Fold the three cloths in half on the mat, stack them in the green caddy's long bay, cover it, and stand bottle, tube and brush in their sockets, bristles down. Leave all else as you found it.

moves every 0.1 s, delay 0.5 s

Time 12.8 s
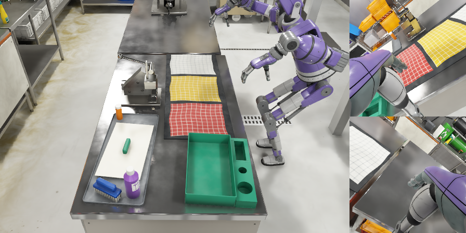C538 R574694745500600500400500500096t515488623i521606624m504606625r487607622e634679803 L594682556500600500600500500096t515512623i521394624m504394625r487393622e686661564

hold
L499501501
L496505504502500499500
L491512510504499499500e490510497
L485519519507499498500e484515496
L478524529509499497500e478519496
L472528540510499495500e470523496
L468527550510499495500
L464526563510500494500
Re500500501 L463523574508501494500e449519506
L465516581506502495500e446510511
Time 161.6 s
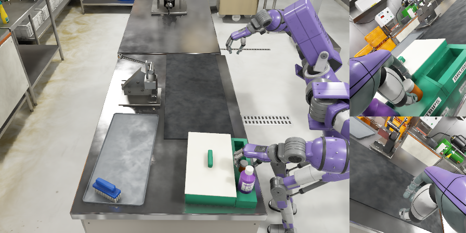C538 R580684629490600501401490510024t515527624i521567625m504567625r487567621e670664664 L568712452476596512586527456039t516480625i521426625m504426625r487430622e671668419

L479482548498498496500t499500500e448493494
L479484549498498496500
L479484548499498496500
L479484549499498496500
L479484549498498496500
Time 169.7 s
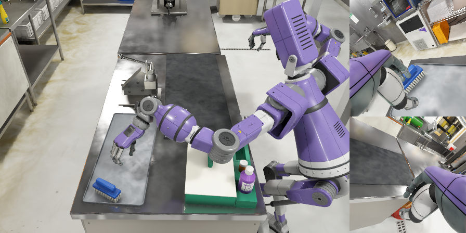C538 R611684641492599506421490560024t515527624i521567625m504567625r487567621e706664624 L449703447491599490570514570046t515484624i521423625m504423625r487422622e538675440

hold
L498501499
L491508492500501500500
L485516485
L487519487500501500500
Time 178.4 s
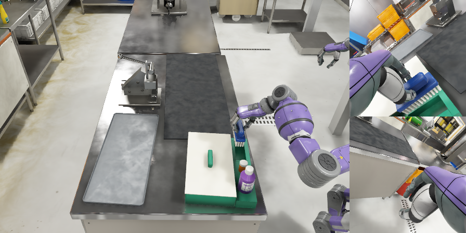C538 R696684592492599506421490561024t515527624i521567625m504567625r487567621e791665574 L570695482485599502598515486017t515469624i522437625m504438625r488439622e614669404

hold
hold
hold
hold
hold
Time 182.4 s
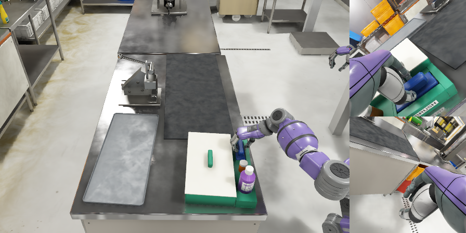C538 R703684588492600506421490561024t515527624i521567625m504567625r487567621e797665571 L568717479488599502598512483021t515472625i521435626m504436625r487438622e620674401

L512473498
L525470496
L535470494
L541470494e505492494
L543472493e504490495
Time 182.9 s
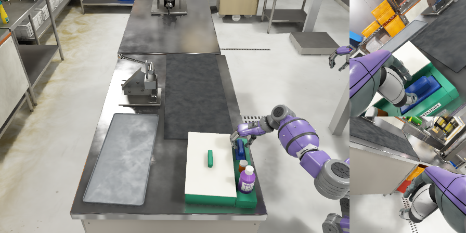C538 R703684588492600506421490561024t515527624i521567625m504567625r487567621e797665571 L569709479488599502598513483031t515476624i521431625m504430625r487429622e620672401

L541474494
L527484496
L510494499
L501500500
hold
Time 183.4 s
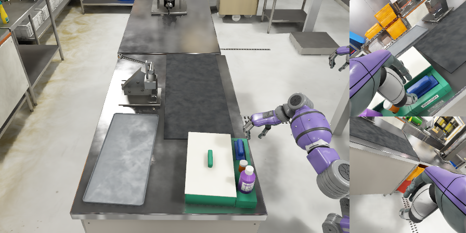C538 R703684588492600506421490561024t515527624i521567625m504567625r487567621e797665571 L584695477487599503598513483031t515477624i521431625m504430625r487430622e622669398

hold
hold
hold
hold
hold
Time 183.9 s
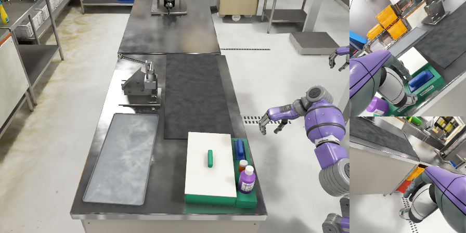C538 R703684588492600506421490561024t515527624i521567625m504567625r487567621e797665571 L593690476488599502598513483031t515477624i521431625m504430625r487430622e622668398

hold
hold
hold
hold
hold
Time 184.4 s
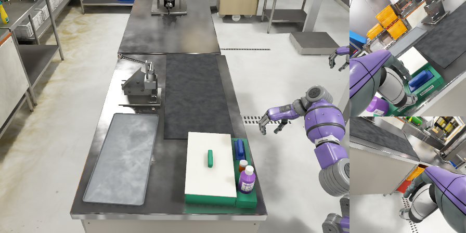C538 R703684588492600506421490561024t515527624i521567625m504567625r487567621e797665571 L593690476488599502598512483031t515477624i521431625m504430625r487430622e622668398

hold
hold
hold
hold
hold
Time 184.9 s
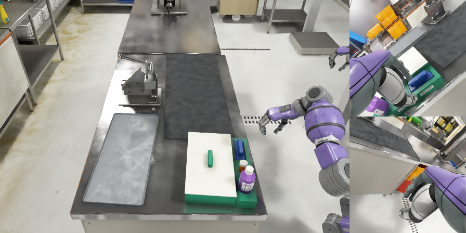C538 R703684588492600506421490561024t515527624i521567625m504567625r487567621e797665571 L593690476488599502598512483031t515477624i521431625m504430625r487430622e622668398

done
